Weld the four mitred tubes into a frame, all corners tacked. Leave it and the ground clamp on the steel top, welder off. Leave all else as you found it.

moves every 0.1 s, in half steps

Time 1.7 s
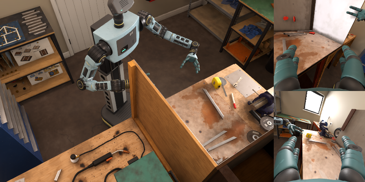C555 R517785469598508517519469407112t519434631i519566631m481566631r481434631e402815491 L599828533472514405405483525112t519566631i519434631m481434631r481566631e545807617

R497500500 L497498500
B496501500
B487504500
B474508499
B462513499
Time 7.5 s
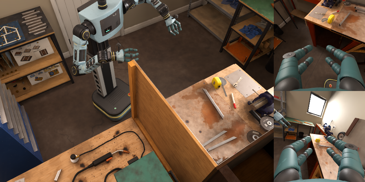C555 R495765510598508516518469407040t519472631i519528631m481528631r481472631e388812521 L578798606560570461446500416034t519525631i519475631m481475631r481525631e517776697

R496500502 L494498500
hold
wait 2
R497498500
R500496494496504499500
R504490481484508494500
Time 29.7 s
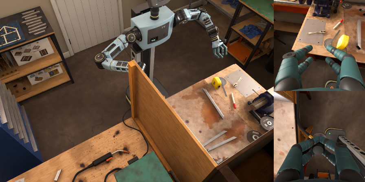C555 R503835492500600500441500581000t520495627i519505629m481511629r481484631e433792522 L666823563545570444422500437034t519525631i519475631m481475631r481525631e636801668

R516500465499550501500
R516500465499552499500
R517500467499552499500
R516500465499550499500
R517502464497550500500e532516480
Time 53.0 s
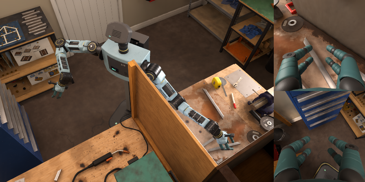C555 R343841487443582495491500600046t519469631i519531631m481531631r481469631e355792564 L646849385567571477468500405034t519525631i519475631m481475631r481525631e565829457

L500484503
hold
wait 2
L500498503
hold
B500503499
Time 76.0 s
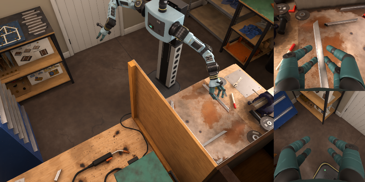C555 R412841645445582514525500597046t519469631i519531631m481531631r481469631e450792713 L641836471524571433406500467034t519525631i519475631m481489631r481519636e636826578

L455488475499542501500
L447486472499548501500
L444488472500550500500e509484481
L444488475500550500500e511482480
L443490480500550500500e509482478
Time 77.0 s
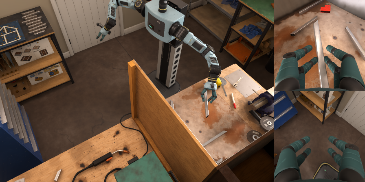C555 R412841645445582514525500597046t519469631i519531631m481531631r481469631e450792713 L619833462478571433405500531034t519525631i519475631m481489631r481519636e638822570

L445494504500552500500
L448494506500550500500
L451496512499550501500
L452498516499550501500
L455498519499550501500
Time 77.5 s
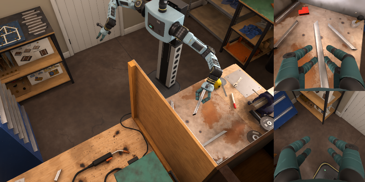C555 R412841645445582514525500597046t519469631i519531631m481531631r481469631e450792713 L608832463456570444421500561034t519525631i519475631m481489631r481519636e638821566

L458498521500550500500
L461498524500550500500e500486476
L464500527500550500500e500484476
L467502530500552500500
L471502531500552500500
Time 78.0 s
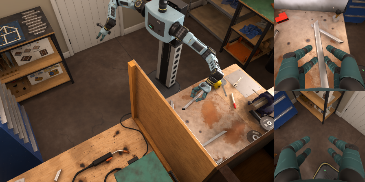C555 R412841645445582514525500597046t519469631i519531631m481531631r481469631e450792713 L600833468440570462446500584034t519525631i519475631m481489631r481519636e637819561

L476502535500550500500
L479502535500550500500
L482504538500550500500
L486504539500550500500
L490504540500550500500
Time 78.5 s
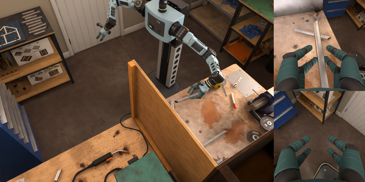C555 R412841645445582514525500597046t519469631i519531631m481531631r481469631e450792713 L595834475431570484478500597034t519525631i519475631m481489631r481519636e637817557

L494504538500548500500
L495502528500536500500
hold
hold
hold
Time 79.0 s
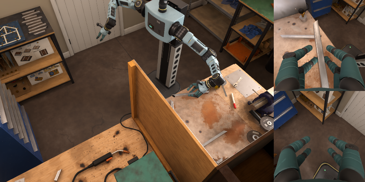C555 R412841645445582514525500597046t519469631i519531631m481531631r481469631e450792713 L594835480429570499499500600034t519525631i519475631m481489631r481519636e636815554

hold
hold
hold
hold
L499498504
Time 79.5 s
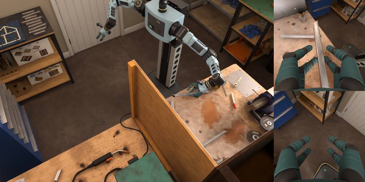C555 R412841645445582515525500597046t519469631i519531631m481531631r481469631e450792713 L594835480429570500500500600034t519525631i519475631m481489631r481519636e636815554

hold
hold
hold
L502534504500510500500
L503570506500520500500e494502492
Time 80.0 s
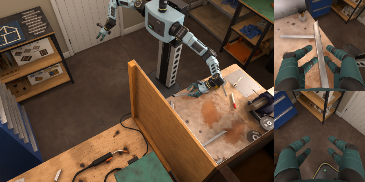C555 R412841645445582514525500597046t519469631i519531631m481531631r481469631e450792713 L594836480429570500501500600034t519525631i519475631m481489631r481519636e636815554

L502596507501524501500e491504489
L502598507500522500500e490504488
L503580506500516500500
L503560506
L502540504
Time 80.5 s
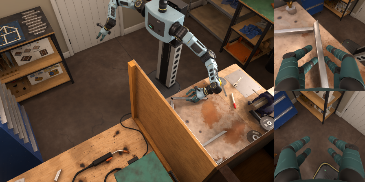C555 R412841645445582514525500597046t519469631i519531631m481531631r481469631e450792713 L594853481429570510514500599034t519525631i519475631m481489631r481519636e634816552

L502528504
L500516503
hold
hold
hold
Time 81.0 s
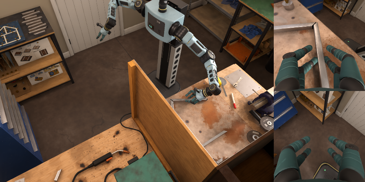C555 R412841645445582514525500597046t519469631i519531631m481531631r481469631e450792713 L594857481429570510514500599034t519525631i519475631m481489631r481519636e633817552

L500498500
L501498499
L501498496
L500498494
L501498493
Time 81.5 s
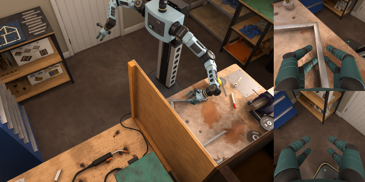C555 R412841645445582514525500597046t519469631i519531631m481531631r481469631e450792713 L594857480430570510514500599034t519525631i519475631m481489631r481519636e633817551

hold
L501498496
hold
hold
hold
hold
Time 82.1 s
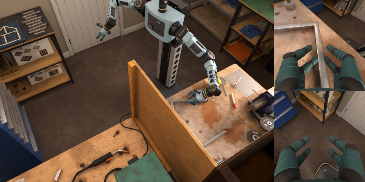C555 R412841645445582514525500597046t519469631i519531631m481531631r481469631e450792713 L594857479430570510514500599034t519525631i519475631m481489631r481519636e632816550

L499498504
L499500504499498501500
hold
hold
L500498503500498500500
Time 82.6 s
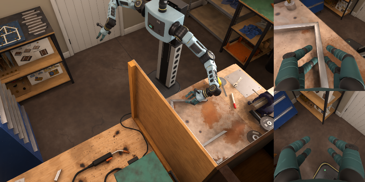C555 R412841645445582514525500597046t519469631i519531631m481531631r481469631e450792713 L594857479429570509514500599034t519525631i519475631m481489631r481519636e633817550

hold
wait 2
L500498503500498500500
L499500504500496500500
hold
hold
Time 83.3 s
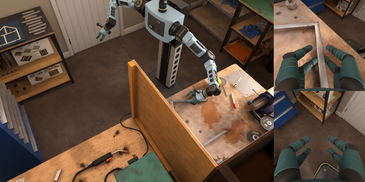C555 R412841645445582514525500597046t519469631i519531631m481531631r481469631e450792713 L593857479429570508512500599034t519525631i519475631m481489631r481519636e633817551

hold
hold
Lm500500501r500495499
Lm500501500r500501500
Lt500502500i500498500m500498500r500502500
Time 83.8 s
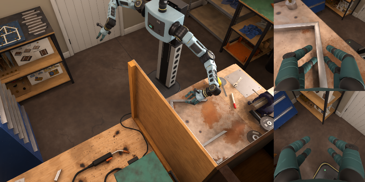C555 R412841645445582514525500597046t519469631i519531631m481531631r481469631e450792713 L593857479429570508511500599034t519525631i519475631m481487632r481519635e633817551

Lt500505500i500495500m500497499r500505499
Lt500503500i500497500m500497499r500505499
L501494501t500499500i500501500
L501474501t500497500i500503500r500503500
L504448501m500493500r500504499
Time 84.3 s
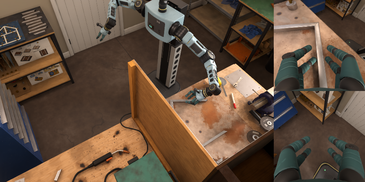C555 R412841645445582514525500597046t519469631i519531631m481531631r481469631e450792713 L593856479429570508511500599037t519526631i519473631m481484631r481524635e633817551

L510416501m500491500r500506497
L518400501t500499500r500503497
L516418501r500500498
L511450502r500498499
Lr500498499
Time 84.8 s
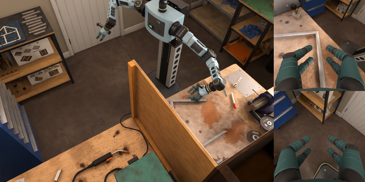C555 R412841645445582514525500597046t519469631i519531631m481531631r481469631e450792713 L596842479429570508511500599035t519525631i519474631m481475631r481527632e634814550

Lr500498499
hold
Lr500499500
L504496498500498500500
L518488481500488500500
L535478459500478500500e501478484
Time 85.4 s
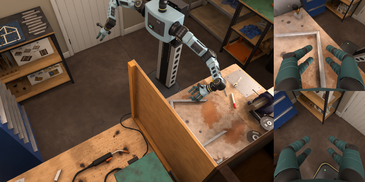C555 R412841645445582514525500597046t519469631i519531631m481531631r481469631e450792713 L596841478429570507510500600035t519525631i519474631m481475631r481525631e634813550

L553478443500468500500
L563484435500464500500
L567498434499462499500
L566510438499462499500
L549512456499472499500
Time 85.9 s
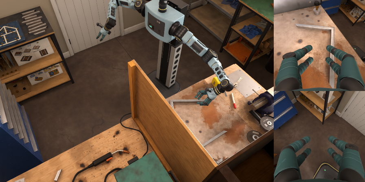C555 R412841645445582514525500597046t519469631i519531631m481531631r481469631e450792713 L609839465429570490485499599035t519525631i519474631m481475631r481525631e634809545

L530508476
hold
hold
hold
L501498501
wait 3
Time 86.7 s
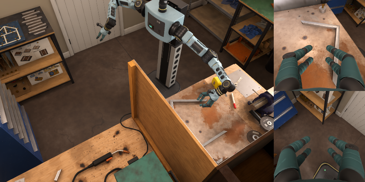C555 R412841645445582514525500597046t519469631i519531631m481531631r481469631e450792713 L611840462430570486480500598035t519525631i519474631m481475631r481525631e633808544

B504501502
B512503506
B521505510
B530508514
B537510518
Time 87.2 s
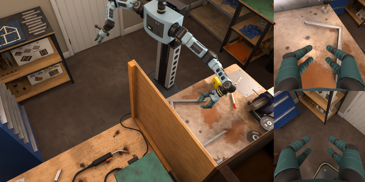C555 R408841635444582513523500597046t519469631i519531631m481531631r481469631e443792704 L612840458430570484478500598035t519525631i519474631m481475631r481525631e631808540

B544512522
B550513524
B556515527
B559517529
B562518531
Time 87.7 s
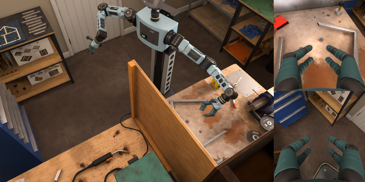C555 R394841598444582508514500599046t519469631i519531631m481531631r481469631e423792670 L613840440432570478469500595035t519525631i519474631m481475631r481525631e625808524

B564518531
B564517531
B563517531
B561517530
B558516528
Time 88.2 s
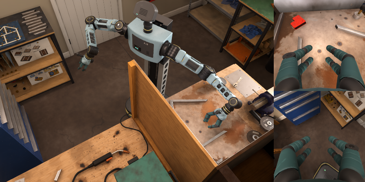C555 R381841551443582502503500600046t519469631i519531631m481531631r481469631e402792626 L617840418435570471459500591035t519525631i519474631m481475631r481525631e619808503

B554515526
B549513524
B542511521
B534509517
B526507513
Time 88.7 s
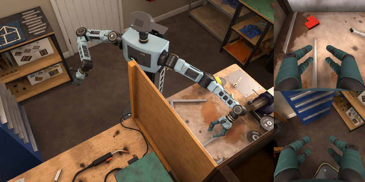C555 R376841517443582497495500600046t519469631i519531631m481531631r481469631e390792592 L621840403438570466452500588035t519525631i519474631m481475631r481525631e617808488

B518505509
B510503504
hold
hold
hold
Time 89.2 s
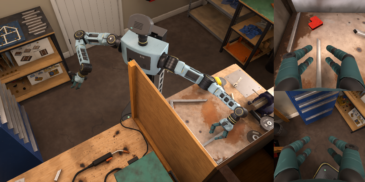C555 R375841508443582496493500600046t519469631i519531631m481531631r481469631e388792585 L622840399438570464450500587035t519525631i519474631m481475631r481525631e616808484

hold
hold
hold
hold
hold
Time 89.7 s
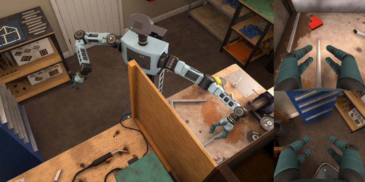C555 R375841508443582496493500600046t519469631i519531631m481531631r481469631e388792585 L622840399438570464450500587035t519525631i519474631m481475631r481525631e616808484

hold
hold
L500504503
L503536503500498500500
L507570504
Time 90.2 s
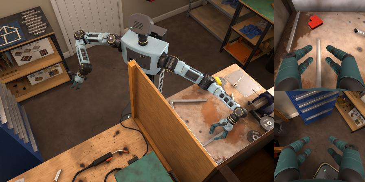C555 R375841508443582496493500600046t519469631i519531631m481531631r481469631e388792585 L623843400439570464450500586035t519525631i519474631m481475631r481525631e616808484

L507582504
L506576505501498499500
L504560504
L502548504
L500532503
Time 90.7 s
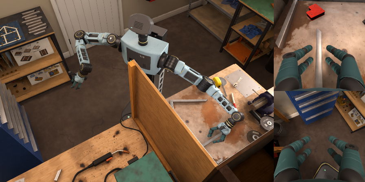C555 R375841508443582496493500600046t519469631i519531631m481531631r481469631e388792585 L623856400439571464449499586035t519525631i519474631m481475631r481525631e614811483

hold
hold
hold
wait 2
Lm500508501r500491501
hold
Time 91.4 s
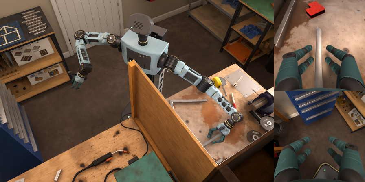C555 R375841508443582496493500600046t519469631i519531631m481531631r481469631e388792585 L623858400439571464449500586035t519525631i519474631m481478631r481522632e614812482

Lm500509501r500491501
Lm500509499r500491499
Lm500509499
Lm500512498r500493498
Lr500489497
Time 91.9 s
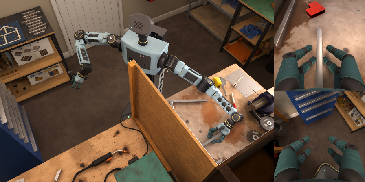C555 R375841508443582496493500600046t519469631i519531631m481531631r481469631e388792585 L624858400439571464449500586035t519525631i519474631m481485633r481516632e614812483

Lr500486496
Lr500485495
Lr500484494
Lr500484494
hold
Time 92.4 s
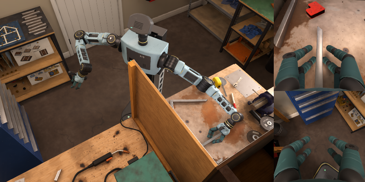C555 R375841508443582496493500600046t519469631i519531631m481531631r481469631e388792585 L623858400439571464449500586035t519525631i519474631m481485633r481515633e614812483

hold
L500454500
L500408503
L500372506497498500500
L502368515499494501500e520474529
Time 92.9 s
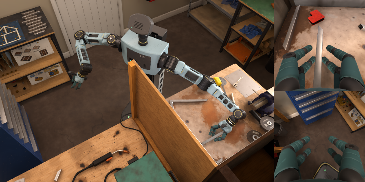C555 R375841508443582496493500600046t519469631i519531631m481531631r481469631e388792585 L624845400440571463448500585035t519525631i519474631m481483634r481514632e615810484

L507394539499480501500e516502556
L514428562500468500500
L520458581500456500500
L523474593500450500500
L522482597500448500500
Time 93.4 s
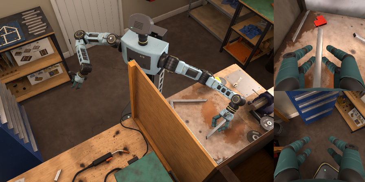C555 R375841508443582496493500600046t519469631i519531631m481531631r481469631e388792585 L627833412450571450429500570035t519525631i519474631m481483634r481513632e617815500

L519488597500446500500
L514492597499446501500
L509496596499448501500
L505500595499448501500e448534607
L504504593501448501500
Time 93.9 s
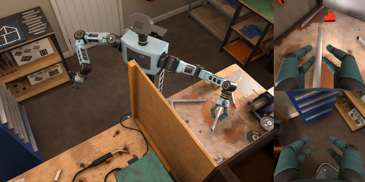C555 R375841508443582496493500600046t519469631i519531631m481531631r481469631e388792585 L630832430472571435409501541035t519525631i519474631m481483634r481513632e609824522

L499508592501448501500
L496510592501448501500
L494512589500448500500
L492514585500450500500
L492510561500464500500
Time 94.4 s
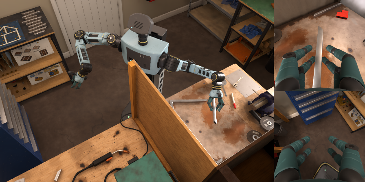C555 R375841509443582496493500600046t519469631i519531631m481531631r481469631e388792585 L630834447496571429400501506035t519525631i519474631m481483634r481513632e594830540

L496506537
L498502514501492501500
hold
hold
hold
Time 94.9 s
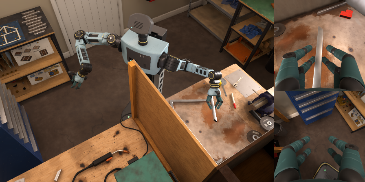C555 R375841509443582496493500600046t519469631i519531631m481531631r481469631e388792585 L630835450500571429400500500035t519525631i519474631m481483634r481513632e589831544

L504536501500496500500
L507574501500490500500
L508600500500488500500
L508600500500488500500
L506584500
